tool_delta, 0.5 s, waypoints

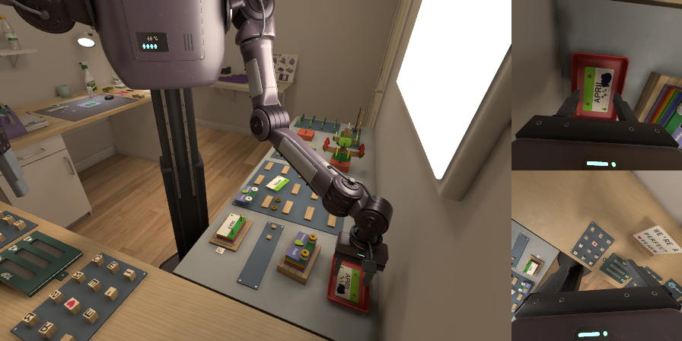R -408 230 282, 0 100 0, -94 0 -35, 110. L 266 563 400, 0 100 0, -93 0 37, 62. Base. Camera 595, 2 53 85, 100 -3 0

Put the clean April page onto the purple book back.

R500500500500500500500 L505532422 B500500500
